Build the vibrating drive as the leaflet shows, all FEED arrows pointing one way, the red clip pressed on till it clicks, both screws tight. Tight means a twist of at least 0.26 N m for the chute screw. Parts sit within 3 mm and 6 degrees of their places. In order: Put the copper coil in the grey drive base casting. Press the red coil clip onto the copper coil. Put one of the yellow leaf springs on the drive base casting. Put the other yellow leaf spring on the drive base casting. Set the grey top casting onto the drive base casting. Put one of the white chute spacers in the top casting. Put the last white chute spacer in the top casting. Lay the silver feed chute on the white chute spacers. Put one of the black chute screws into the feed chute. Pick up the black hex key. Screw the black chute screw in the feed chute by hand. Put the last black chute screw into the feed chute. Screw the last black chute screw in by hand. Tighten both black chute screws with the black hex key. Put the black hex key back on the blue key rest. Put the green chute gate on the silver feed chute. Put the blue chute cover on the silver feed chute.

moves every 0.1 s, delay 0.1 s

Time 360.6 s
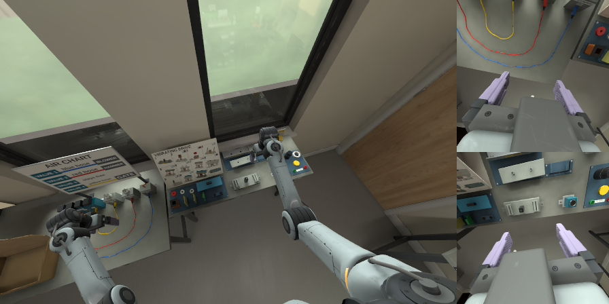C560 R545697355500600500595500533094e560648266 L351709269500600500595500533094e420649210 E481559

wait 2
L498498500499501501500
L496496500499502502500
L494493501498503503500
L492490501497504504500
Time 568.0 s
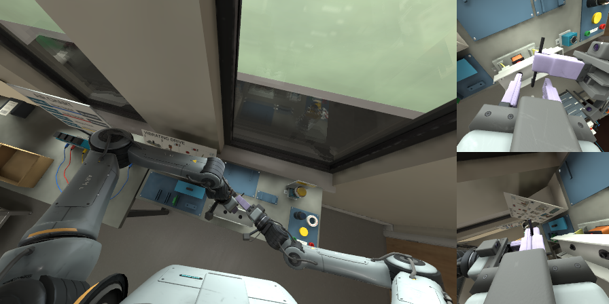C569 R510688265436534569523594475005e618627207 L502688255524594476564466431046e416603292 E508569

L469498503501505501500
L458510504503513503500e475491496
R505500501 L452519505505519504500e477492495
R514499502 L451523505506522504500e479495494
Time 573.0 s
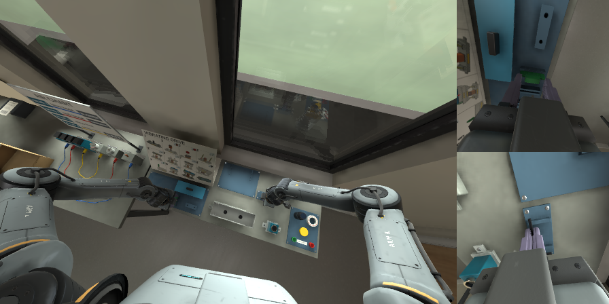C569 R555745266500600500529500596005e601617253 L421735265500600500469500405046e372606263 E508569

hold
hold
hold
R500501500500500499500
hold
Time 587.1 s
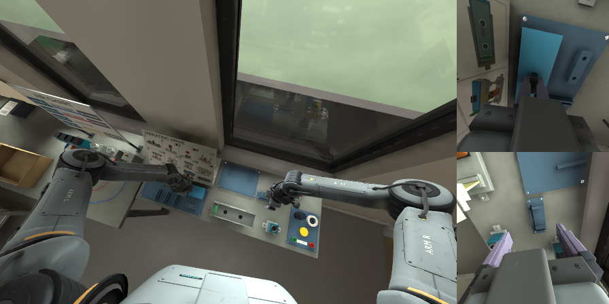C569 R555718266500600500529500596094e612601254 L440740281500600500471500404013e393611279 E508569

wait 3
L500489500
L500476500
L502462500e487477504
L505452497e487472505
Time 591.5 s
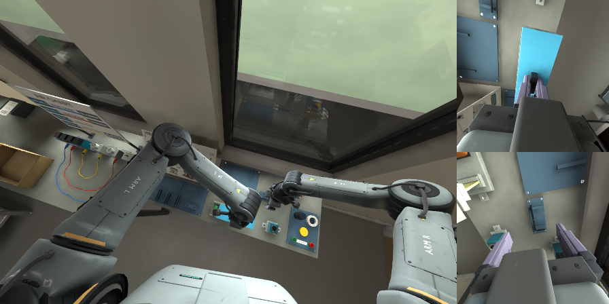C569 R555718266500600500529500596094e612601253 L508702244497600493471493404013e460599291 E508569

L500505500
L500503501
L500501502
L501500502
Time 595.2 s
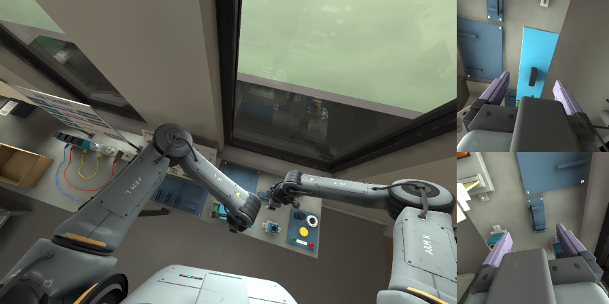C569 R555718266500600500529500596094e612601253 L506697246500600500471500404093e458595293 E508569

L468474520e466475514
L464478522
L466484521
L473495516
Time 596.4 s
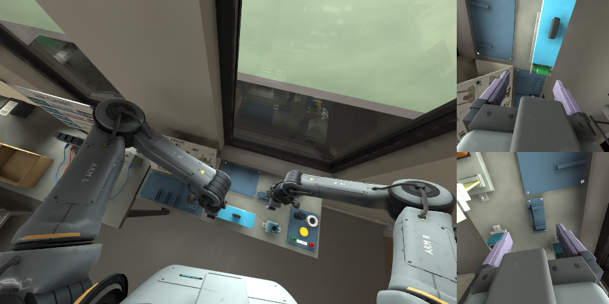C569 R555718266500600500529500596094e612601253 L486687259500600500471500404093e434584299 E508569

hold
hold
hold
hold
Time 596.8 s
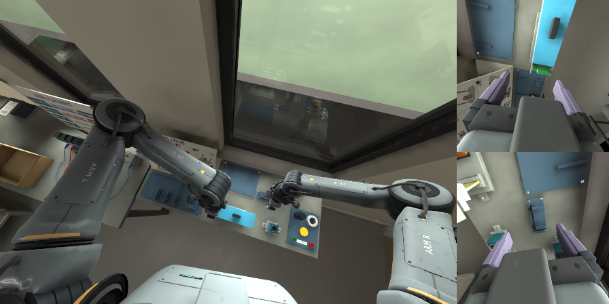C569 R555718266500600500529500596094e612601253 L486687259500600500471500404093e434584299 E508569

done
